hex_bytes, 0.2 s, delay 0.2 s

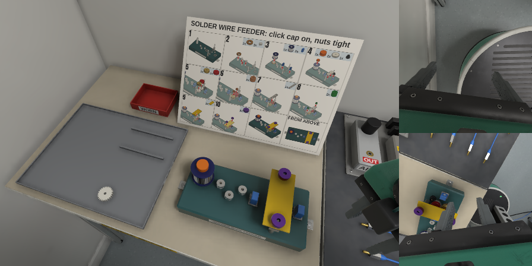R 245 389 97, 0 100 0, 25 0 -97, 43. L -438 1002 20, 4 99 15, 91 2 -41, 110. Camera 1434, -3 80 60, 100 3 0

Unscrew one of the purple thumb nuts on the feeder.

7137DF831800802CFE9B3800800800800800800000
